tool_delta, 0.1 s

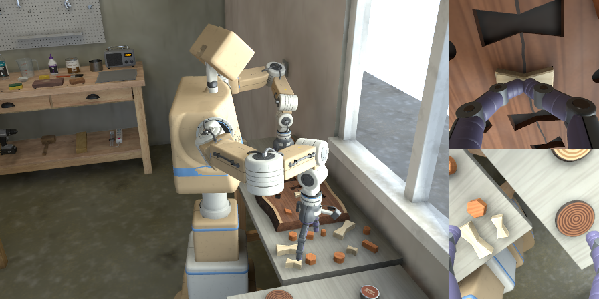R 225 829 1008, 0 100 0, -50 0 -86, 126, tips 0 -74 146, 0 74 147. L 231 923 1649, 0 100 0, 100 0 5, 0, tips 0 6 145, 0 -6 146. Base. Camera 996, -2 45 89, 100 4 0

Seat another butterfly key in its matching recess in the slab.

R499502500500500500500t500500500i500500500 L527505492500500498520t500514501i500487501 B500500500
